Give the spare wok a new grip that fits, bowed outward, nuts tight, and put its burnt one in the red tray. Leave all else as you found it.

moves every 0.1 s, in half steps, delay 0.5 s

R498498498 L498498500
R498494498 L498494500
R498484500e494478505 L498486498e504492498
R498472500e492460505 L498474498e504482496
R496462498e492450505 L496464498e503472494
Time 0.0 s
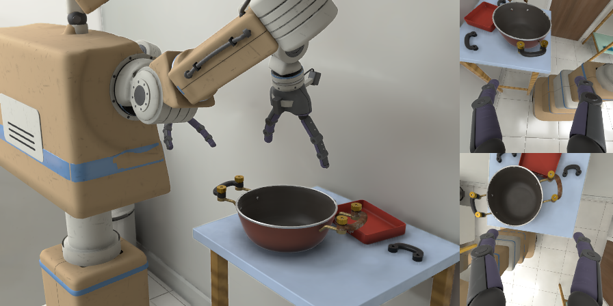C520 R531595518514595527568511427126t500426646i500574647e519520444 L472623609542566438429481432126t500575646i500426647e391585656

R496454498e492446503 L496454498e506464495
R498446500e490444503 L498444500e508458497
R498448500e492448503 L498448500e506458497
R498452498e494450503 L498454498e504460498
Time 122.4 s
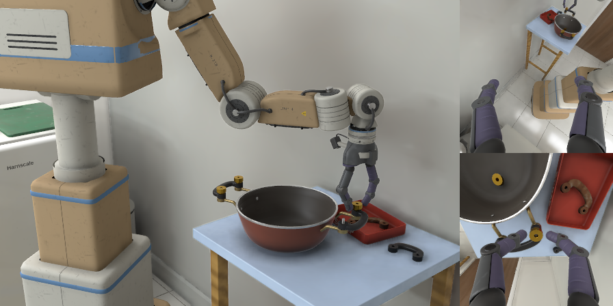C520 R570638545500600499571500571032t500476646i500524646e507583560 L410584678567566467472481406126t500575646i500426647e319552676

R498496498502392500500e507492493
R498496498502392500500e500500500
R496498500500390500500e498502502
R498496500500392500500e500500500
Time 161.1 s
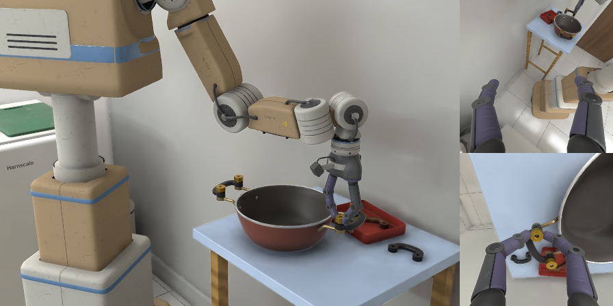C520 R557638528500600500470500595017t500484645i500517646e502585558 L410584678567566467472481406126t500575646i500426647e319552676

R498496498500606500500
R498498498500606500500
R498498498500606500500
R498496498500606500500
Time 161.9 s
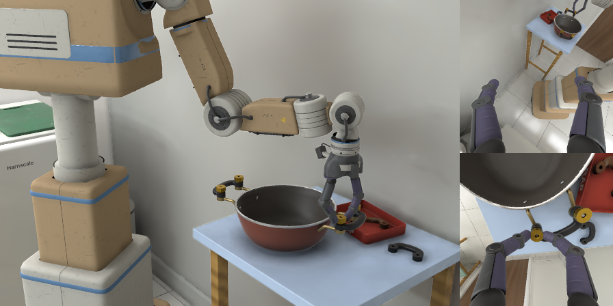C520 R557638528500600500596500528017t500484646i500517646e497587556 L410584678567566467472481406126t500575646i500426647e319552676

R498498498500608500500
R498498498500608500500
R498496500500606500500
R498498500500608500500
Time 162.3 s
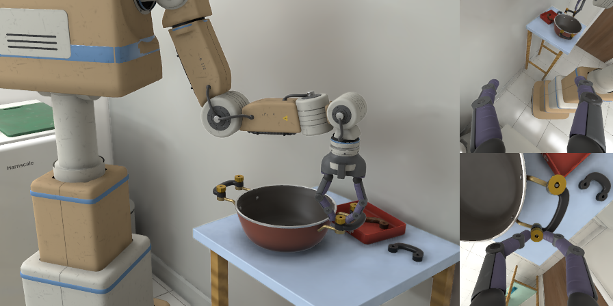C520 R557638528500600500587500451017t500484646i500517646e496587554 L410584678567566467472481406126t500575646i500426647e319552676

R498498498500604500500
R498496498500604500500
R498498500500606500500
R498498500500608500500
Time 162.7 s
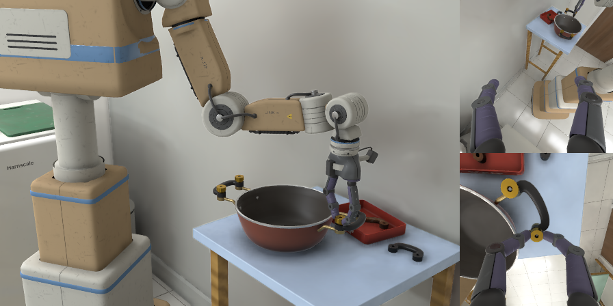C520 R557638528500600500524500403017t500484646i500517646e496586552 L410584678567566467472481406126t500575646i500426647e319552676

R498496500500608500500
R498498498500606500500
R498498498500608500500
R496498498502606500500e506496497
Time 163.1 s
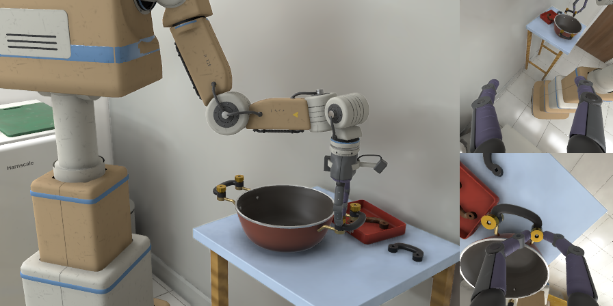C520 R557638528501600500448500414017t500484645i500517646e498585549 L410584678567566467472481406126t500575646i500426647e319552676

R498498498502608500500e500502502
R498498500500608500500e500502502
R498496500500606500500e502500500
R498498500502602500500
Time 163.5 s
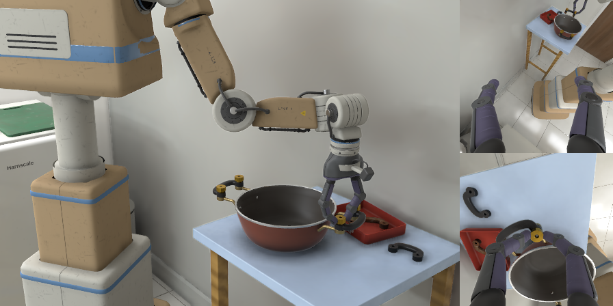C520 R558638528501600499403500477017t500484646i500517646e501583547 L410584678567566467472481406126t500575646i500426647e319552676

R498498500502564500500
R498496498500522500500
hold
hold
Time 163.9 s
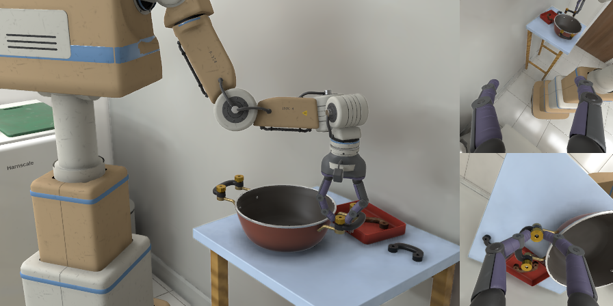C520 R557638528501600500416501554017t500484646i500517646e501583547 L410584678567566467472481406126t500575646i500426647e319552676

R498498498500498500500t500512495i500481492
Rt500504499i500493498
R498498498500498500500t500499500i500501500
R498498498500490500500t500497500i500503500
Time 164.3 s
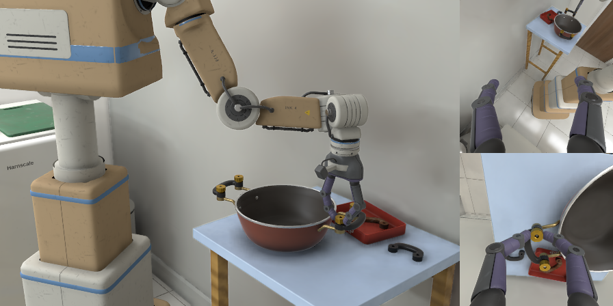C520 R558638528501600500435500576017t500484646i500517646e502582546 L410584678567566467472481406126t500575646i500426647e320552676

R498498498500452500500t500495500i500505500
R496498500500412500500t500494500i500505500
R496496500500392500500
R498496500500388500500i500501500
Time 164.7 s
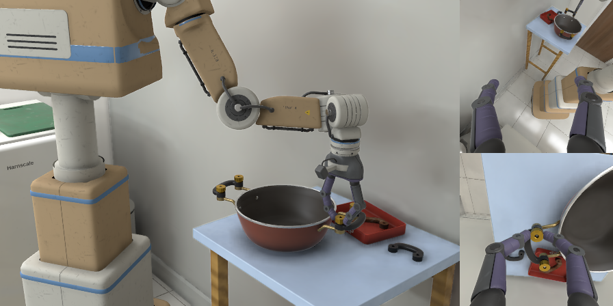C520 R557638528500600500434500575019t500482646i500519646e503582546 L410584678567566467472481406126t500575646i500426647e319552676

R498496498500388498500
R498496498500390498500
R498498498500392500500
R498498498500392500500
